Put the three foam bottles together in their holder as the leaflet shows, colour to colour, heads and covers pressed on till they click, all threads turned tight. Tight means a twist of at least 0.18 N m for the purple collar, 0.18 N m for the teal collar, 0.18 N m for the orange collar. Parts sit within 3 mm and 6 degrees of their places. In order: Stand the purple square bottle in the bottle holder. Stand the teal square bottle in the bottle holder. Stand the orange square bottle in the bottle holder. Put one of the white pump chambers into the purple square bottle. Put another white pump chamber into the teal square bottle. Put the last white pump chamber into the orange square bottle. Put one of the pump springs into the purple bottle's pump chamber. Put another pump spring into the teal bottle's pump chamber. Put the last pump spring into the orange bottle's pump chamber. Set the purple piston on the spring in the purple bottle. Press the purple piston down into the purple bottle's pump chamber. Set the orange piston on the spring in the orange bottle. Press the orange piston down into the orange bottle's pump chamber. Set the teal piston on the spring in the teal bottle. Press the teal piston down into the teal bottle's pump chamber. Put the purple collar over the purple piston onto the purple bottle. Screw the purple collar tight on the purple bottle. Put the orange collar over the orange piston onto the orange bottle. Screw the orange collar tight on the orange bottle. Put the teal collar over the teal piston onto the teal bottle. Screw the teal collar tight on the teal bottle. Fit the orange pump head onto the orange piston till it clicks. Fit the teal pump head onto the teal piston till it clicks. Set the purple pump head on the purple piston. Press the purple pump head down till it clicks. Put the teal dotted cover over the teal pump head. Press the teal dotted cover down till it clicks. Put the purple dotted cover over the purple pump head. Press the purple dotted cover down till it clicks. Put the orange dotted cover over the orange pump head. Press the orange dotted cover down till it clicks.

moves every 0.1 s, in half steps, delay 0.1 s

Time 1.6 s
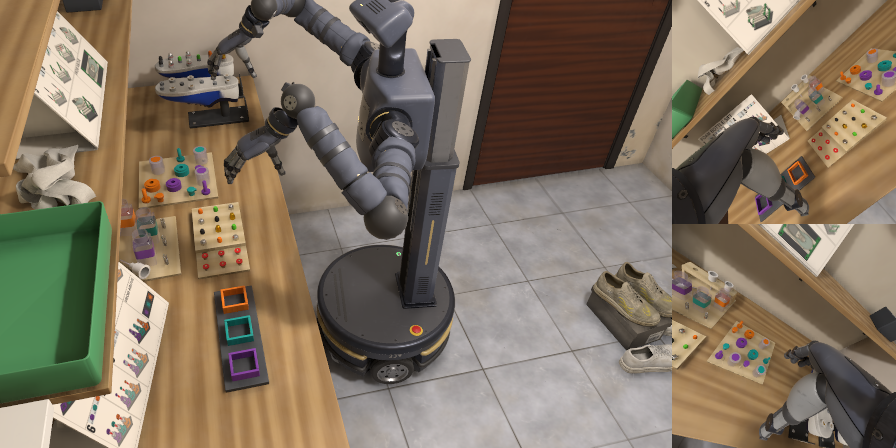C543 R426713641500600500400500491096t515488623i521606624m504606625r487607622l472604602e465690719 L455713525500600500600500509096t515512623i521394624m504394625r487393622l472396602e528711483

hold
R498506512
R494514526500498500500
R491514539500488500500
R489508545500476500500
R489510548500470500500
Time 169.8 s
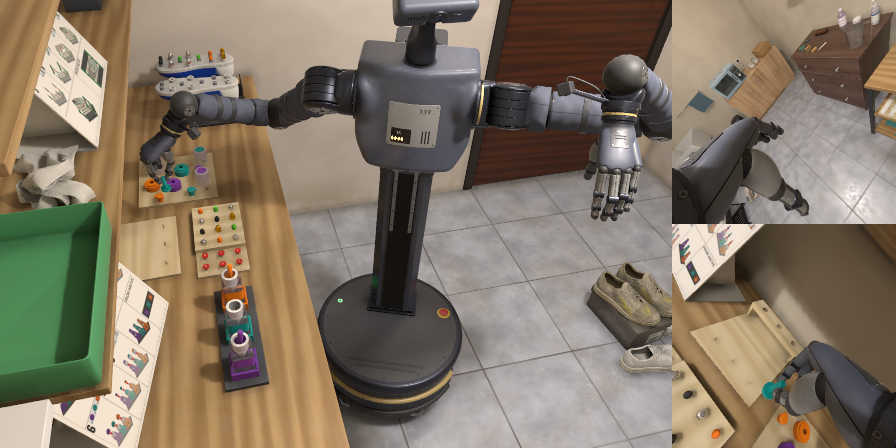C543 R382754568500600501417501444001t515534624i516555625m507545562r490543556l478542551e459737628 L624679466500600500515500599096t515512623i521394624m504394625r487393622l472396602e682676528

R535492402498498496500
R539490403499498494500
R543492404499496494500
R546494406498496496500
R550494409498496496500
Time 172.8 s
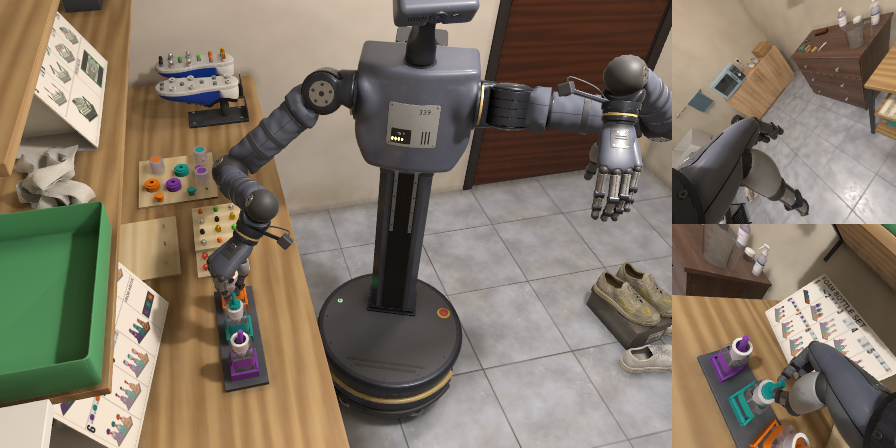C543 R443757468495600495428493431001t515534624i516555625m507545562r490543556l478542551e432738557 L624679466500600500515500599096t515512623i521394624m504394625r487393622l472396602e682677528

hold
hold
hold
R500508500
R499514502
R500518503
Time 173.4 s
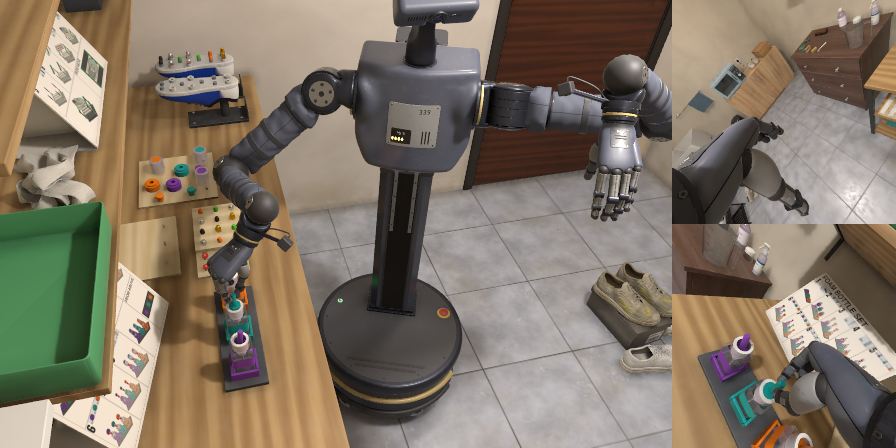C543 R443758468495600494428492431001t515534624i516555625m507545562r490543556l478542551e432739558 L624679466500600500515500599096t515512623i521394624m504394625r487393622l472396602e682677528

R502518501
R502516501
hold
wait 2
Rt501507498i501493497
Rt500501500i500499500
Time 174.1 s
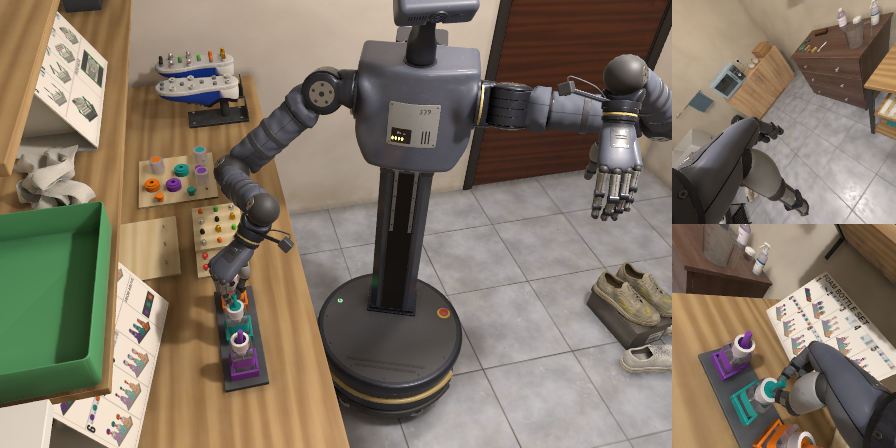C543 R443759468495600494428492431001t515534624i516556625m507545562r490543556l478542551e432739558 L625679466500600500515500599096t515512623i521394624m504394625r487393622l472396602e682677528

Rt500498500i500501500
Rt500497500i500502500
Rt500496500i499503500
R500500500t500493500i499510500m500500502r500499502l500499501
Rt500495500m500497504r500497503l501497503
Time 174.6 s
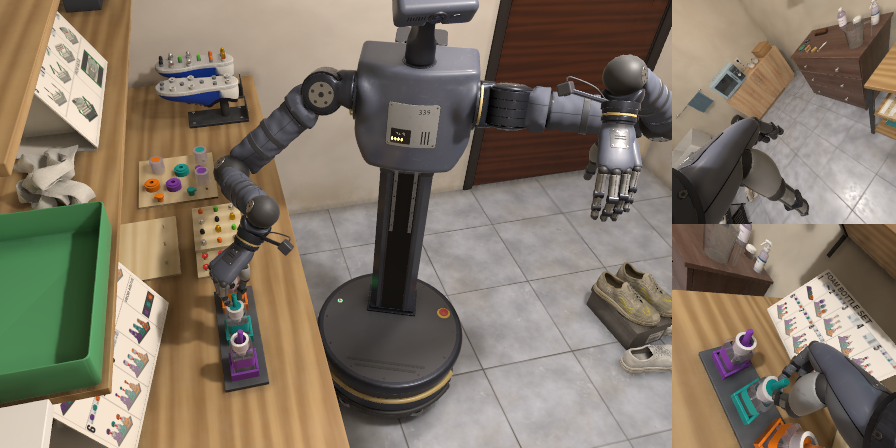C543 R443761468495600495428493431007t515530624i516559626m507545562r490543556l478542551e432740559 L624679466500600500515500599096t515512623i521394624m504394625r487393622l472396602e682677528

Rt500498501m500499505r500498506l500499504
Ri500502500m500499507r500499504l500499503
Rm500500506l500501504
Rm499501504r500500502l501499504
Rm499500502r500500502l501499504
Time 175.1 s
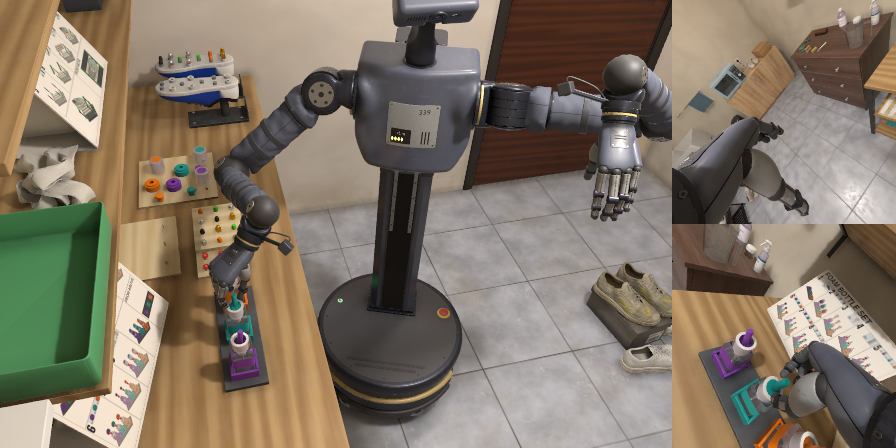C543 R443761468495600495428493431013t515527625i515567626m507543571r490540562l478540556e432740559 L624678466500600500515500599096t515512623i521394624m504394625r487393622l472396602e682677528

R500490500m500500502r500500502
R500472500m500500502r500500502
R502464501m500500502r500500502
R506468505r500500502
R512478510501500498500
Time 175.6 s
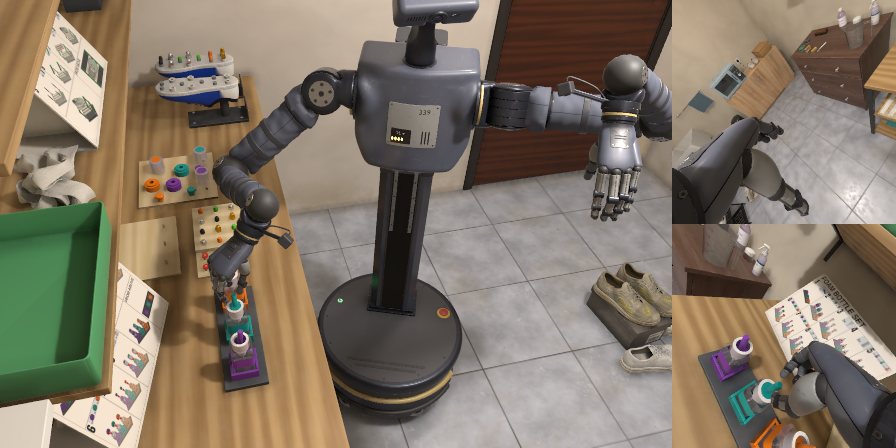C543 R443755468495600495428493431013t515527625i515567626m506543574r490540565l479539559e432738557 L624679466500600500515500599096t515512623i521394624m504394625r487393622l472396602e682677528

R519488518
R519500518503500500500
R512514510
R506522505
R502526504501500498500
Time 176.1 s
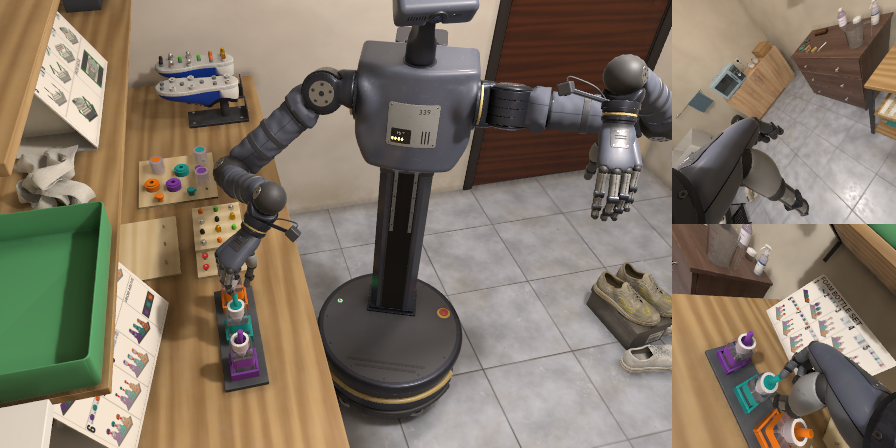C543 R447754471495600495428493431013t515527625i515568626m506543574r490540566l479539559e432739557 L624678466500600500515500599096t515512623i521394624m504394625r487393622l472396602e682677528

R503532505
R503536505i500499500
R502530501
R502528501
hold
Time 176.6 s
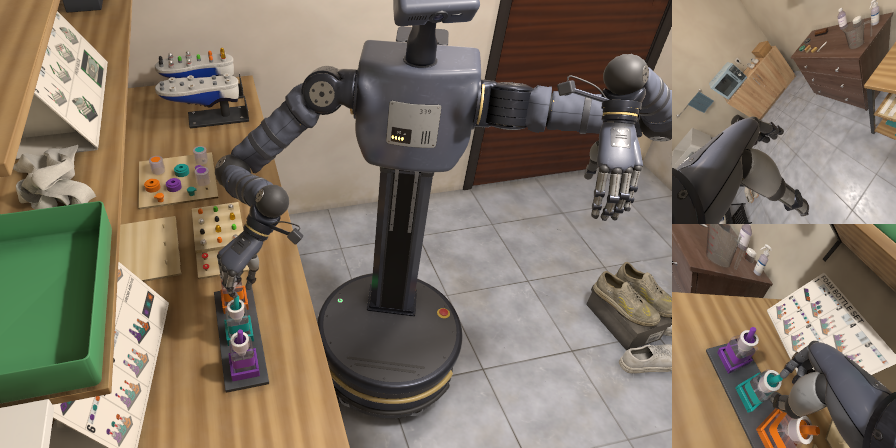C543 R448757472494600494428492431013t515527625i515567625m506543574r490540566l479539559e433740559 L625678466500600500515500599096t515512623i521394624m504394625r487393622l472396602e682677528

hold
R498512499
R497498497i500499501
R495486496
R497478497
R500480500
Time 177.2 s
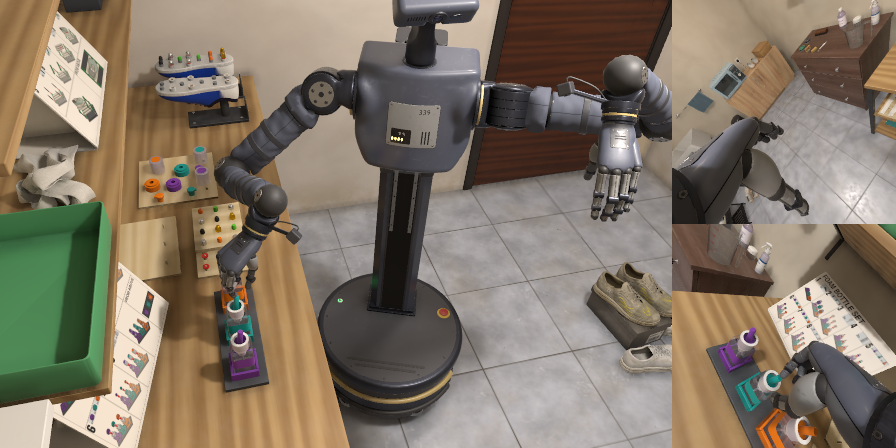C543 R447756472496600496428494431013t515527625i515567626m506543574r490540566l479539559e433740558 L624679466500600500515500599096t515512623i521394624m504394625r487393622l472396602e682677528

hold
Ri500500499
hold
hold
Ri500501500
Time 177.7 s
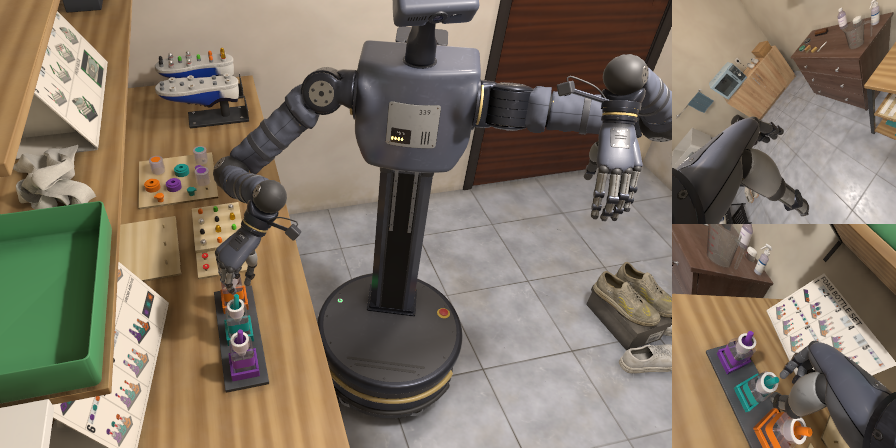C543 R447753472496600496428494431012t515527625i515566625m506543574r490540566l479539559e433739557 L624678466500600500515500599096t515512623i521394624m504394625r487393622l472396602e682677528

Rt500498500i500503501m500500501
Rt500490501i500512502m499501511
Rt500477501i501525502m499509532
Rt500467499i504532499m498538546
Rt500470497i507526497m500560538
Ri506515497m501546518
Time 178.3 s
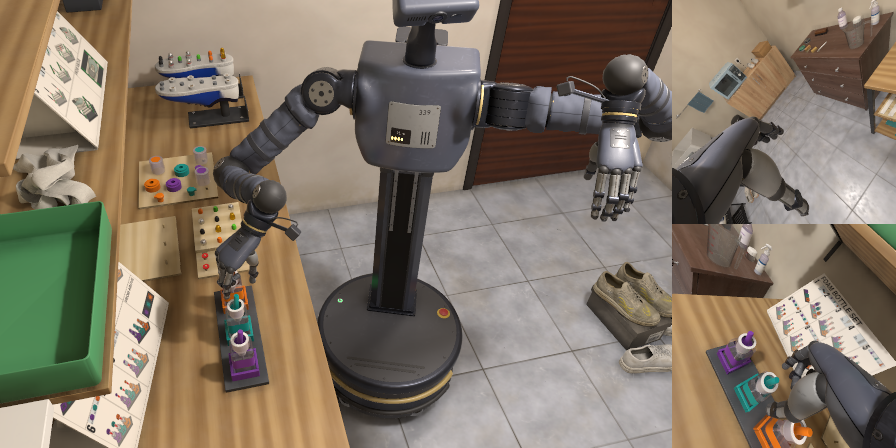C543 R447753472496600496428495431051t515506626i517591627m505553607r490540566l479539559e433739557 L624679466500600500515500599096t515512623i521394624m504394625r487393622l472396602e682677528

Ri505506499m502530503
Rm501511499
hold
R494496508500498500500t500508501i500490501m500489499
R483486520500492500500t500511501i500485501m500488500
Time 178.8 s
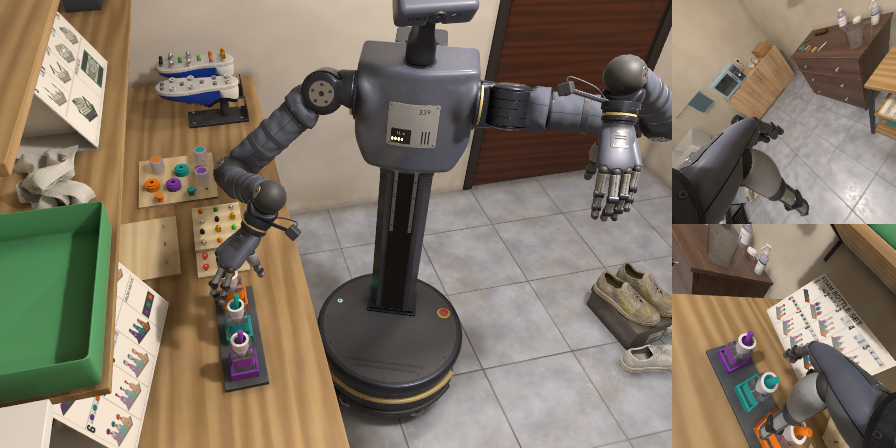C543 R447753472496600496428494431096t515488623i524605624m506606625r490540566l479539559e433739557 L624679466500600500515500599096t515512623i521394624m504394625r487393622l472396602e682677528

R467484540500484497500t500515501i500487500m500488500
R451492563500478497500t500513500i500489500m500488500e449446603
R446498575501474498500t500512500i500495500m500489500e459446622
R450502573501472498500t500506500i500494500m500495500e497484617
R453506573501474498500t500502500i500499500e530524608
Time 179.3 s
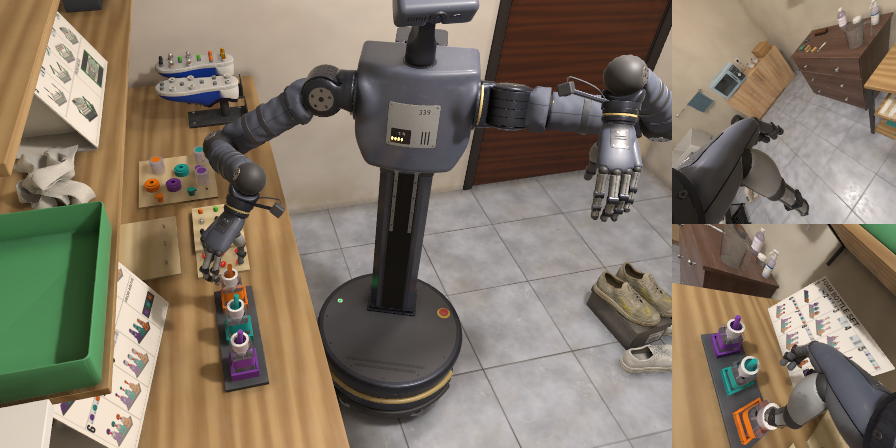C543 R437751484498600496440496420065t515507624i524586625m506586625r490540566l479539559e424729577 L624678466500600500515500599096t515512623i521394624m504394625r487393622l472396602e682677528

R448512582502474501500t501512500i499494500m500495500r500500499l500500499e545528609
R445516589503474503500t500502500i500498500m500498500r500500501l500500501e547516609
R445516595503474503500t500511499i500493500m500494499r500500499l500500499
R448518594503474503500t499495500i500501500m500501500r500500501l500500501
R451520594503476505500i500502500
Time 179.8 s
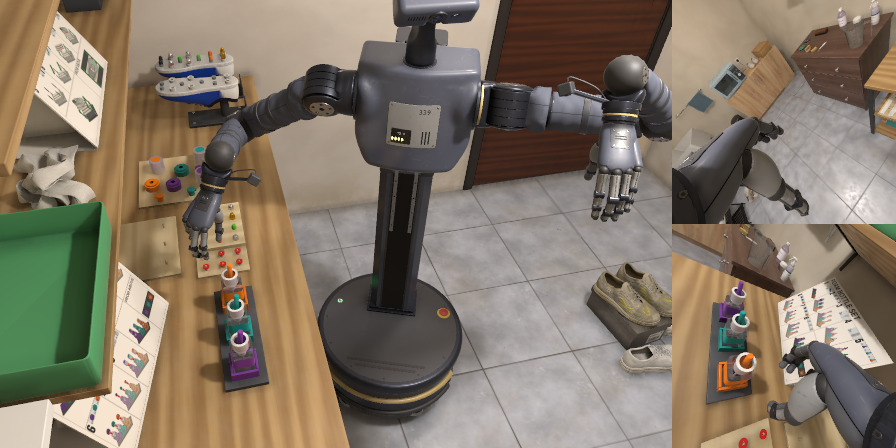C543 R424754507499600497463497407051t515515624i524581625m506582625r490540566l479539560e435734607 L624679466500600500515500599096t515512623i521394624m504394625r487393622l472396602e682677528

R454520594503476505500
R456522594505476504500
R456524594505478504500
R457522596502480504500
R457522596502480504500e549512525
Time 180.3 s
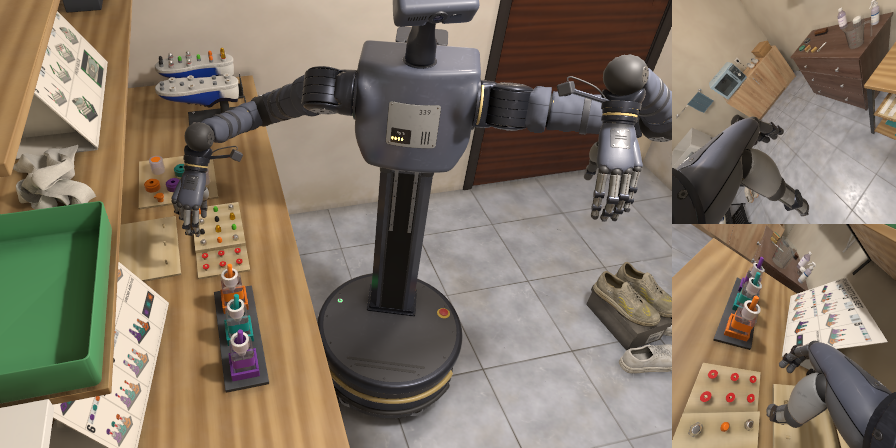C543 R411760534496600499484498401057t514511624i524583625m506583625r490540566l478539560e450732626 L624679466500600500515500599096t515512623i521394624m504394625r487393622l472396602e682677528

R458524595503482503500e541516513
R458524592502482501500e527502517
R456522594502484501500e517494517
R455522595503488500500e513510500
R454522594503490500500e504508495
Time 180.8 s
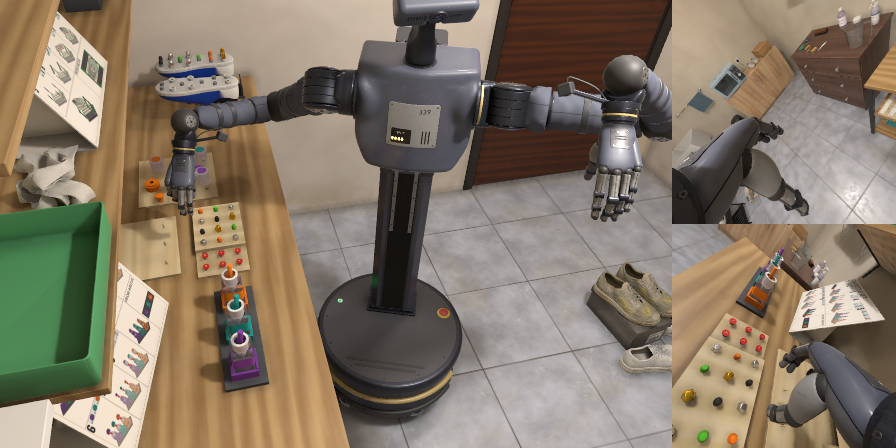C543 R400766560494600499501499400057t514511624i524583625m506583625r490540566l478539560e460733632 L624679466500600500515500599096t515512623i521394624m504394625r487393622l472396602e682677528

R455522592503490500500
R452522593503492500500
R450520591501494498500
R450520591501496496500
R450522591
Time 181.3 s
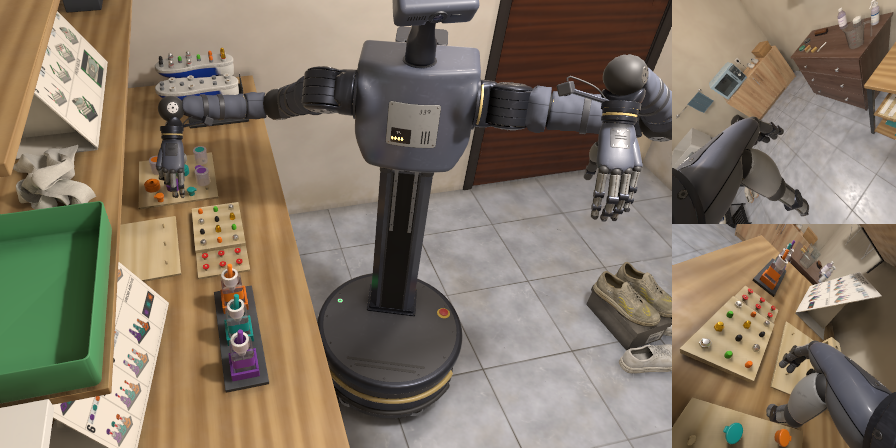C543 R387772586495600499509499400057t514511624i524583625m506583625r490540566l478539560e458732633 L624679466500600500515500599096t515512623i521394624m504394625r487393622l472396602e682676528

R451524587503500497500
R455526580504500495500
R464526559503500497500
R478522536501500498500
R492514516
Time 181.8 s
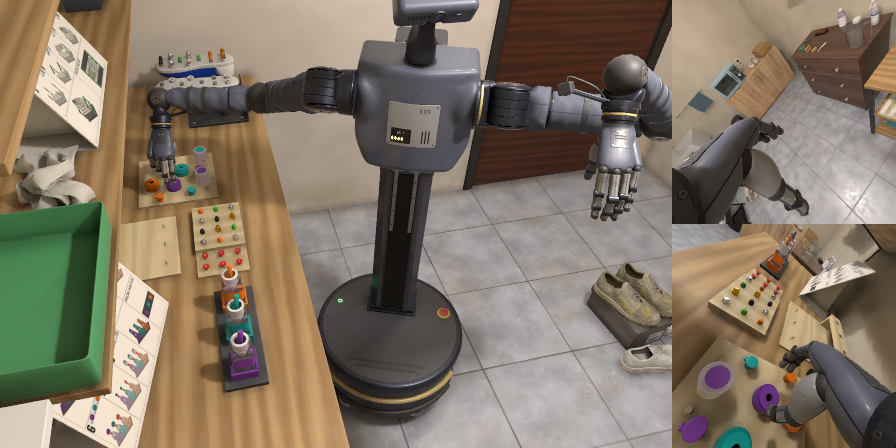C543 R375779608499600499510499400057t514511624i524583625m506583625r490540566l478539560e447725629 L624678466500600500515500599096t515512623i521394624m504394625r487393622l472396602e682677528

hold
R500500500
hold
R500502500
R501514498
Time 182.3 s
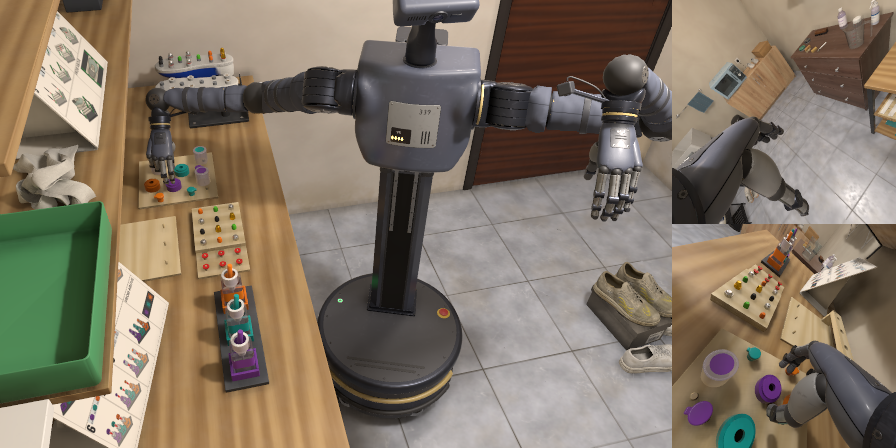C543 R374780610500600500510500400057t514511624i524583625m506583625r490540566l478539560e445724628 L624679466500600500515500599096t515512623i521394624m504394625r487393622l472396602e682676528

R501526496
R500532497
R500532500
R500530500
R500522500
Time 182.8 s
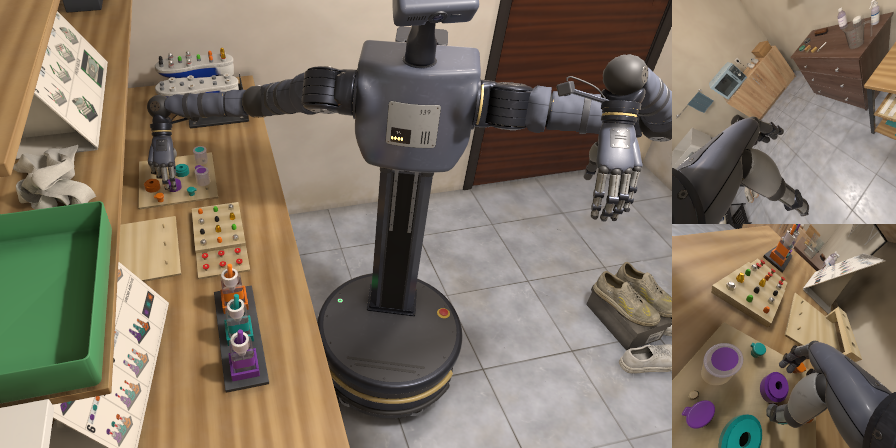C543 R374787610500600500510500400057t514511624i524583625m506583625r490540566l478539560e444727626 L624679466500600500515500599096t515512623i521394624m504394625r487393622l472396602e682676528

R500512500
hold
hold
hold
Rt501505500i500495500m500495500
hold
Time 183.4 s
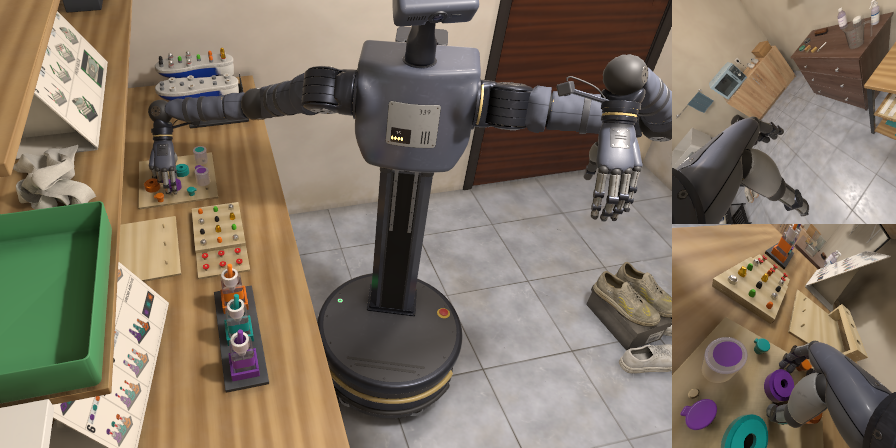C543 R374790610500600500510500400057t514511624i524583625m506583625r490540566l478539560e444727625 L624679466500600500515500599096t515512623i521394624m504394625r487393622l472396602e682676528

Rt500505500i500495500m500495500
Rt500504500i500495500m500495500
Rt500504500i500495500m500495500
Rt500504500i500495500m500495500
Rt500499500i500495500m501500500
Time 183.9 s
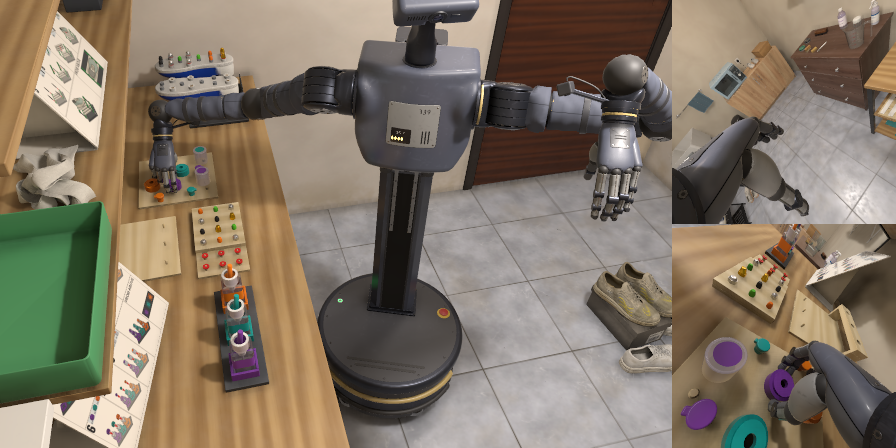C543 R374790610500600500510500400044t515517625i524575625m506575625r490540566l478539560e444727625 L624679466500600500515500599096t515512623i521394624m504394625r487393622l472396602e682676528

Rt500508499i500497499m500497499r500500499l500500499
Rt501517497i499494499m500493498r500500497l501500497
Rt502525494i499491498m499490497
R500490500t502523495i499490498m500490497r500500497l501501497
R501476498t502523495i499487498m500487497r500500497l501500497
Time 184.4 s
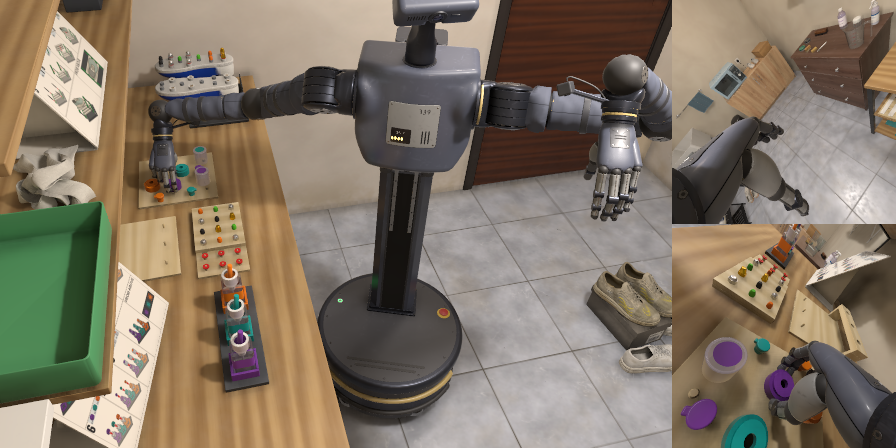C543 R374790610500600500510500400040t515519624i524574625m506574625r490540564l479539558e444727625 L624679466500600500515500599096t515512623i521394624m504394625r487393622l472396602e682676528

R509462489500498500500r500500497
R524450474500494503500r500500497l500500498
R543448455499488504500i498488497r500500497l500500498
R557456438498484506500
R562466424496480507500r500501497l500501498
